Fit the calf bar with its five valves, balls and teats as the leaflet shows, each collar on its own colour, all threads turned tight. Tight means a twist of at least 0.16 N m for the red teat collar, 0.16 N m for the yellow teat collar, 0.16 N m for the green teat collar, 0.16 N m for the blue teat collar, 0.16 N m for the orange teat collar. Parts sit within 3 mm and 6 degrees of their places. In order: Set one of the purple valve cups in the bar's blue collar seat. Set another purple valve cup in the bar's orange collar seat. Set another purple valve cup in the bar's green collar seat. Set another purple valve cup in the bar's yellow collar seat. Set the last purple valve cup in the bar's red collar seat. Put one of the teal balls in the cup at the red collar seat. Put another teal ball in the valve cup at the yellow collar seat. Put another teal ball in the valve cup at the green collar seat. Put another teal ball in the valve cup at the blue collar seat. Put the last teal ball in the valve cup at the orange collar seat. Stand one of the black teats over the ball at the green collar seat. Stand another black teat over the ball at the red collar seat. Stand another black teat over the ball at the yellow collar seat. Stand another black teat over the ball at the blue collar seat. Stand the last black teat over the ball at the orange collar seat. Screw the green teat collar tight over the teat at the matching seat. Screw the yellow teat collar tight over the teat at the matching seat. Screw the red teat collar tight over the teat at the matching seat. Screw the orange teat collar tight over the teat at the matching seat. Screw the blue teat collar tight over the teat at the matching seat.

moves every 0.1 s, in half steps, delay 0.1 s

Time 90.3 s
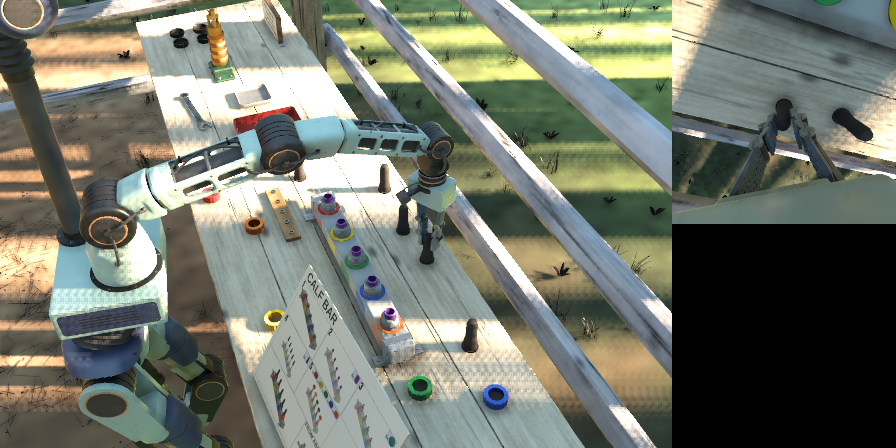C541 R540801581500600500425500566024e461710551

R440434481
R427430477
R422434477e446398464
R419436475
R419440475
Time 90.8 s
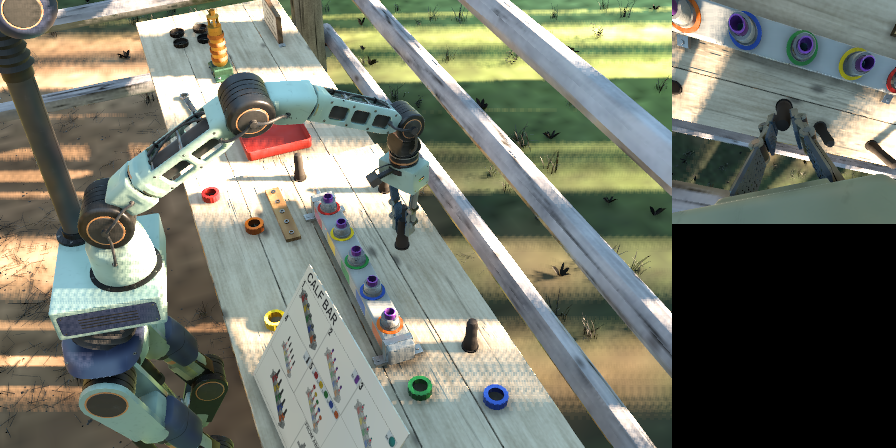C541 R522784576501600500425501566024e449683544

R414444475
R414452475
R425474476
R438496480
R464510491
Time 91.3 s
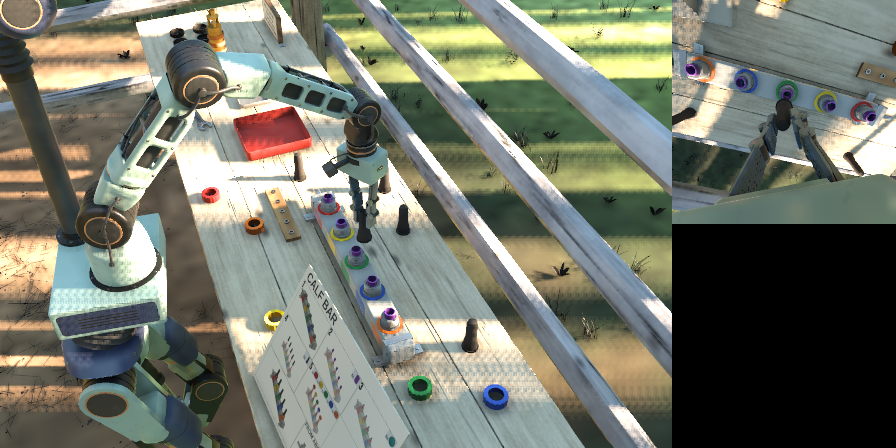C541 R500773569501600500425501566024e431662537

R488514496
R498512499
R500508500
R500504500
hold
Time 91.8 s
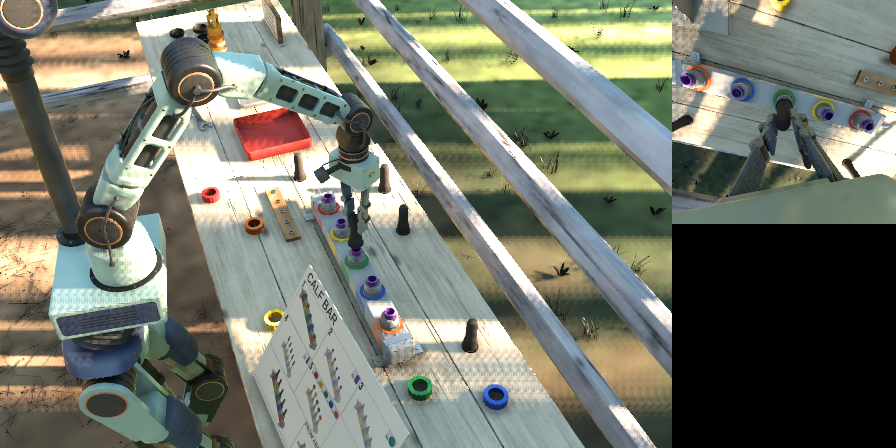C541 R497775569500600500425500566024e429661537

hold
hold
R500508500
R500516500
R500520500
R500518500
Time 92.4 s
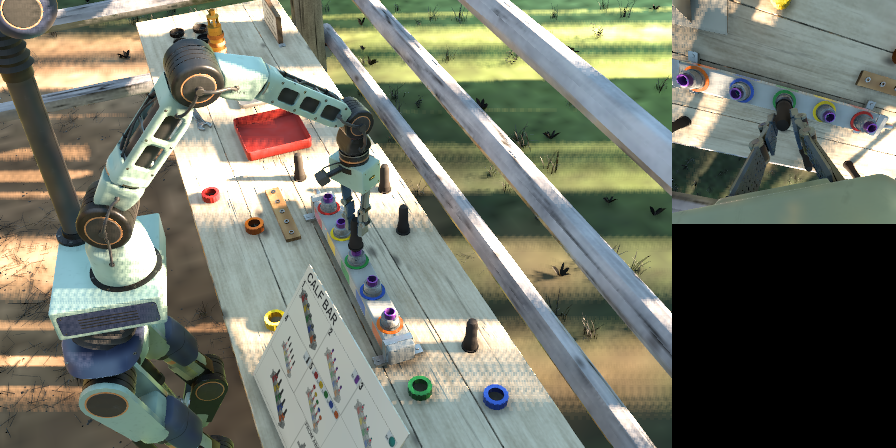C541 R497778568500600500425500566024e430661537

R500516500
R500514500
R500512500
R502512501
hold
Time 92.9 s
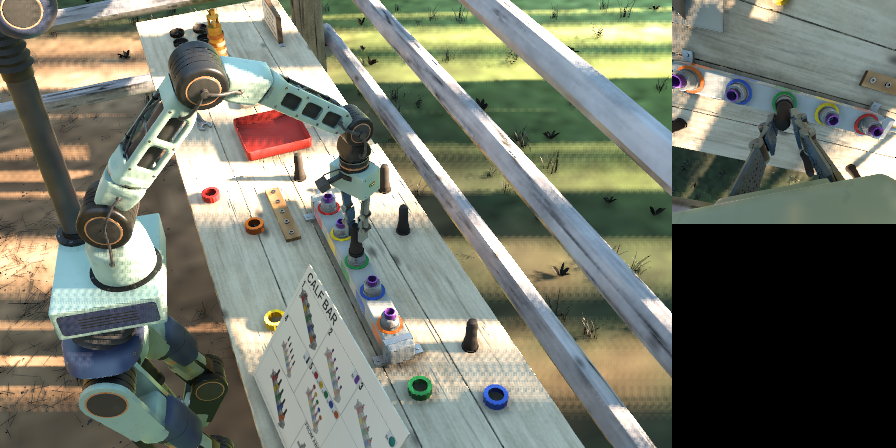C541 R497782568500600500425500566024e432663537

R500502500
hold
hold
R500500500500500500511
hold
hold
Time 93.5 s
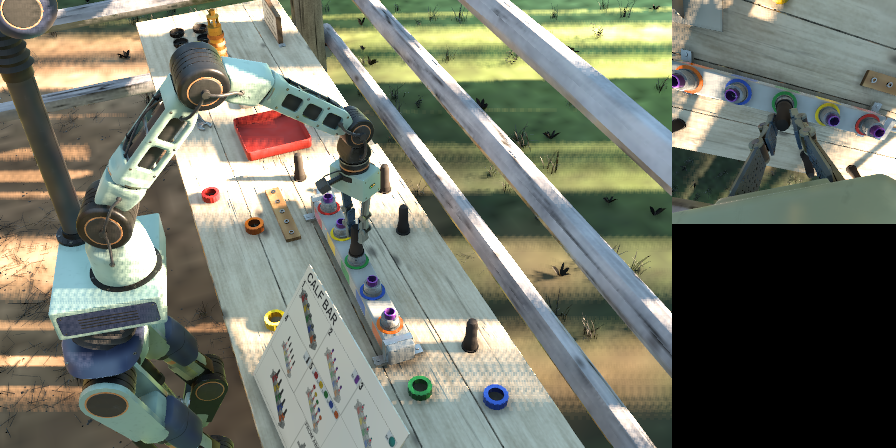C541 R497783568500600500425500566030e432663537

hold
R500496500
R500478500
R501456503500500500507
R503438513501500498500
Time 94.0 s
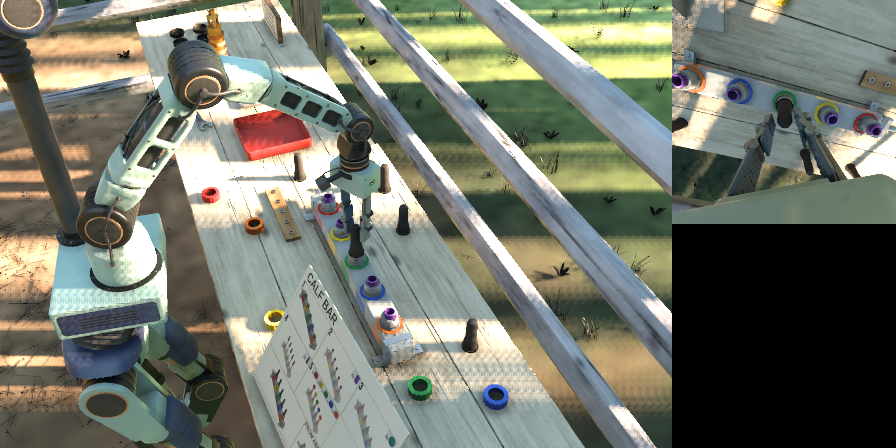C541 R497779568500600500425500566035e431662537

R506434528
R513456558503500499500
R522484590504500497500
R526506605504500496500
R525516607507500495500
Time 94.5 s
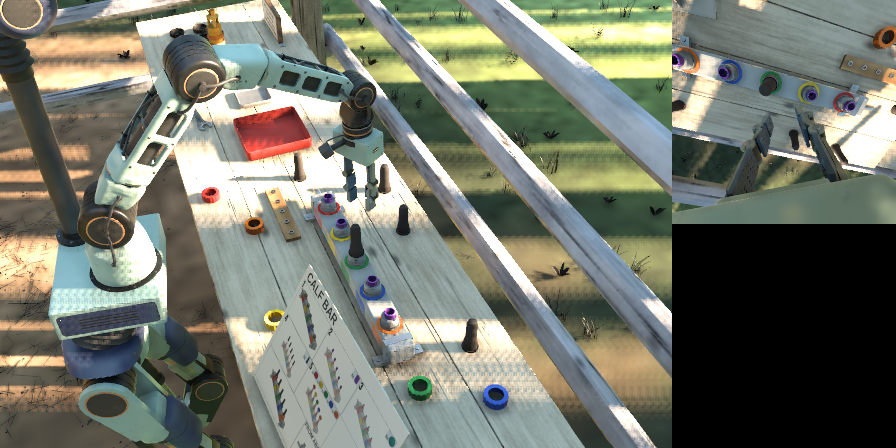C541 R501768584502600502425500566042e429661541

R523520606507500495500
R524522604508500493500
R525526607508500493500
R524526604508500493500
R524528604508500493500
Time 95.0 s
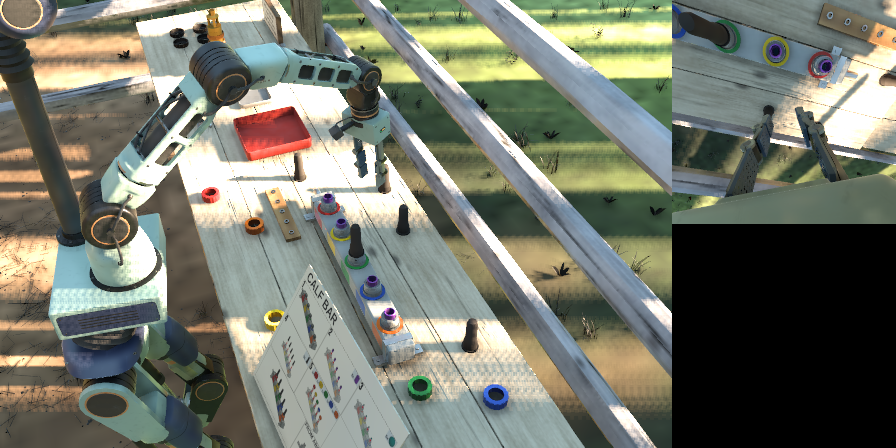C541 R508774613507599508425500566042e438672554

R525530602506500492500
R525532602505500494500
R525534602507500495500
R523536597507500495500
R521536587505500494500
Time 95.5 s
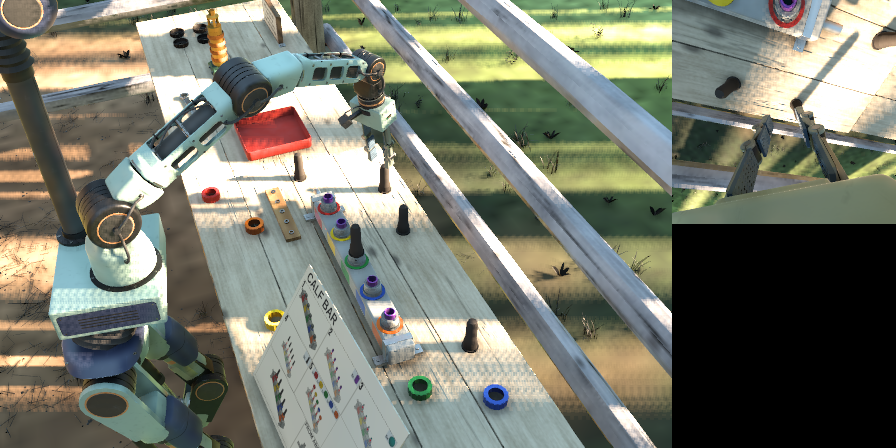C541 R515783643512598514425500566042e445694575

R517528560
R512520535504500497500
R506512514
R501508507
hold
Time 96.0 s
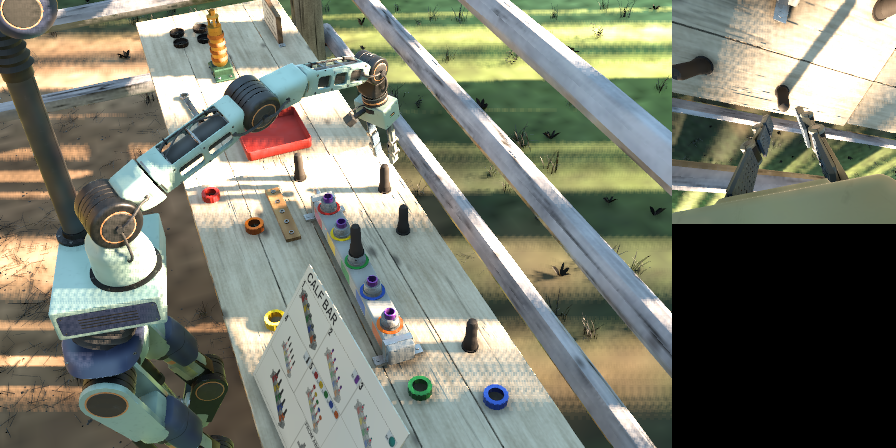C541 R517788652513598516425500566042e445705581

hold
hold
hold
hold
R502516501
R502534501
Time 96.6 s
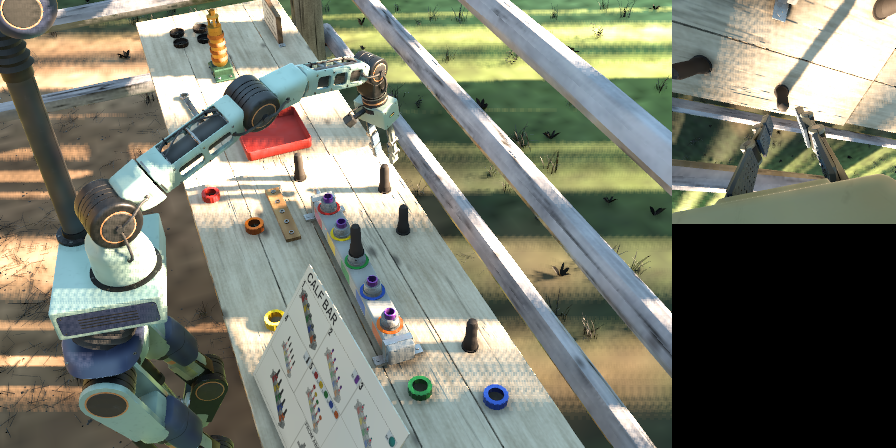C541 R517789653514598516425500566042e445706582

R500546500
R498548499
R498546499
R500538500
R500526500
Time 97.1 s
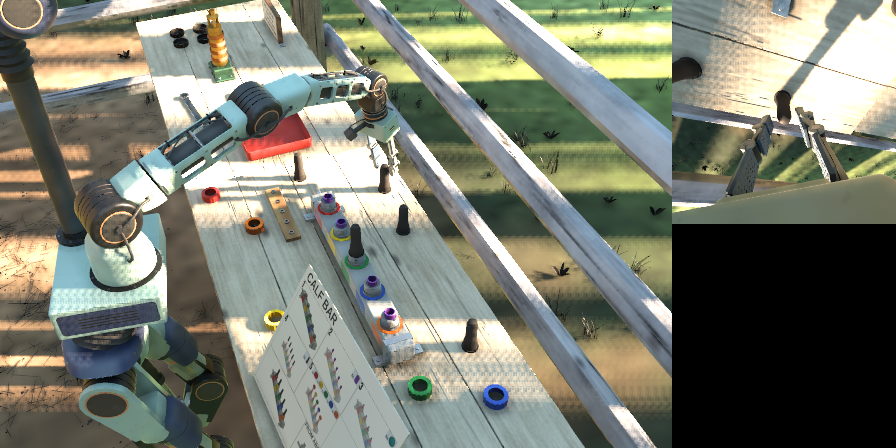C541 R517801653513598516425500566042e447711582

R499514502
R500506500
hold
R500500500500500500482
hold
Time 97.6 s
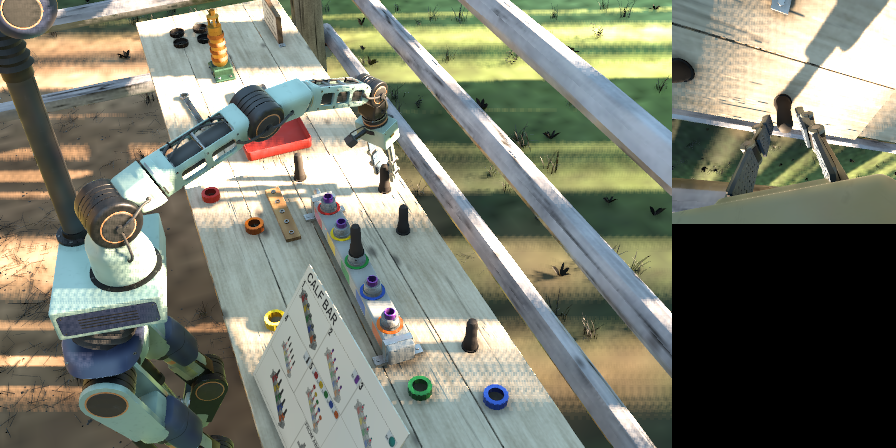C541 R517804653514598516425500566042e447712583

hold
hold
hold
hold
R494482495
R485460486
